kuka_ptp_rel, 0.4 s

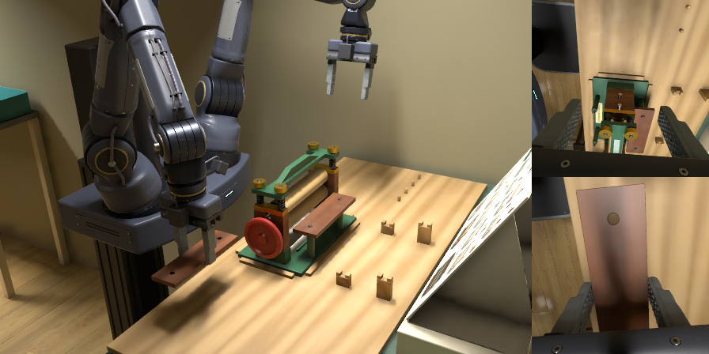R joints -47 29 -73 119 14 43 59, 369 -299 117, 3 0 -100, 100 -1 3, 55. L joints -29 11 -34 91 0 80 -95, 423 241 289, 0 -24 -97, 100 -1 0, 80. Torso joints 554. Base. Camera 995 -989 691, -50 76 -42, 84 54 -5

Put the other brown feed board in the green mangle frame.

R: PTP_REL {A1 -29.99, A2 -4.07, A3 -15.19, A4 12.31, A5 -5.68, A6 -1.28, A7 15.29}
R: GRIP(42.0)
L: PTP_REL {A1 0.08, A2 0.20, A3 -0.01, A4 -0.33, A5 0.11, A6 0.21, A7 -0.07}
SET_torso({t1 -1.1})
